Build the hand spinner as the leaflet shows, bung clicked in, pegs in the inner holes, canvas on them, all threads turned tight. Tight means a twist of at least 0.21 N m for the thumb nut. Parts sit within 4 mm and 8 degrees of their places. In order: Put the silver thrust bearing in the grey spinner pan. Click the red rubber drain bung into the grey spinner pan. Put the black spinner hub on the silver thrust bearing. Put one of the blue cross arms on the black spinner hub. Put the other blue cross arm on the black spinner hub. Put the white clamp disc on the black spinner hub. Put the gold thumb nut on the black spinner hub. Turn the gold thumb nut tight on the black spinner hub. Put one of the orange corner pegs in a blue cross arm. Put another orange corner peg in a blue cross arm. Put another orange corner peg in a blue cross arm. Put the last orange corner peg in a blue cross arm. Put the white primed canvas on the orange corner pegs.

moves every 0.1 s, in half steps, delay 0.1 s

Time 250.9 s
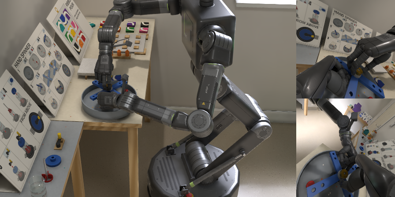C535 R458765654500600501506501400034t514523624i524572625m506571625r490540566l479539559e474716753 L458774645501550586600500499000t521456580i519461621m506457574r490459566l478461560e553756570

R500498500500402500500 Li499498501
R502496500500396500500t501505500i500496500m500496500
R502498500500390500500
R502498500498412500500t500505500i500496500m500496500e499490408 Li499497501
R502498500500454500500t500500499i500501500m500501500
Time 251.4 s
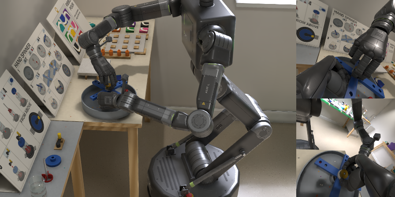C535 R458765653500600500578500437026t515527625i524568625m506567625r490540566l479539559e473718733 L458774645501550586600500499000t521456580i519461621m506457574r490459566l478461560e553756570

R502498504502514500500t500505499i500499500m500499500r500500499l500500499
R502500506502574502500t501512497i499495499m500496499r500500497l501500498
R502498506500606502500t501517495i499492498m500493497l501500497e499494606
R504496506498608500500m500494498r500500497
R504496504498600500500t504514496i499491498m500494498r500500497l501500497e502466574
